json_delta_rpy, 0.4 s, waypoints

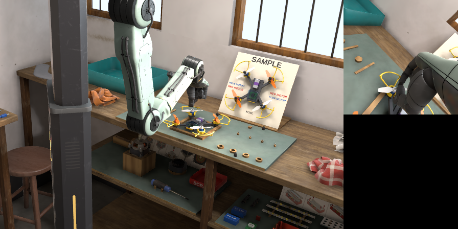R 443 382 83, 3 5 -100, 58 81 6, 0, tips 22 42 128, 25 67 130, 8 54 76, -14 51 68. Base. Camera -202 -1378 838, 27 88 -40, 96 -27 6

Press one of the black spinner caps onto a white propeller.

{"arm": {"position": {"x": -0.6, "y": -1.7, "z": -9.5}, "rotation": {"roll": -0.3, "pitch": 0.2, "yaw": -0.1}, "thumb": {"thumb_x": 1.1, "thumb_y": 7.7, "thumb_z": -3.1}, "index": {"index_x": 1.2, "index_y": -7.6, "index_z": -3.9}, "middle": {"middle_x": 0.0, "middle_y": 0.0, "middle_z": -0.1}, "ring": {"ring_x": 0.0, "ring_y": 0.0, "ring_z": -0.1}}}
